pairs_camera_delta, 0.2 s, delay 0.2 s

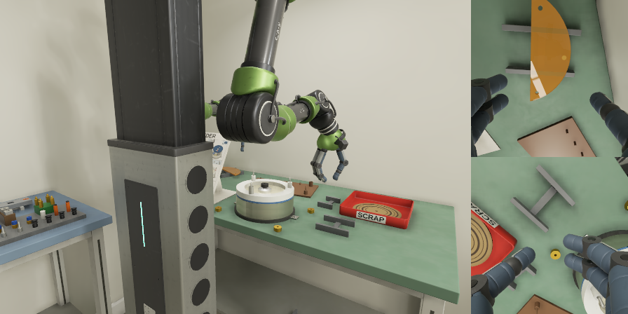R 301 61 904, 0 98 21, -97 5 -23, 30, tips 0 -24 145, 12 23 146, -12 23 146. L -10 -39 1510, 1 98 19, 88 -10 46, 88, tips 0 53 146, 12 -52 147, -12 -52 147. Base. Camera 409, -1 -98 -20

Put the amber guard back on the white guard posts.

R: position x=+0 y=+0 z=+0 grip=+1 thumb thumb_x=+0 thumb_y=+0 thumb_z=+0 index index_x=+0 index_y=+0 index_z=+0 middle middle_x=+0 middle_y=+0 middle_z=+0 | L: position x=-8 y=+62 z=+31 rotation rx=+0.4 ry=-1.0 rz=+0.0 grip=+1 thumb thumb_x=+0 thumb_y=+0 thumb_z=+0 index index_x=+0 index_y=+0 index_z=+0 middle middle_x=+0 middle_y=+0 middle_z=+0 | base forward=+0 left=+0 turn_left=+0.0
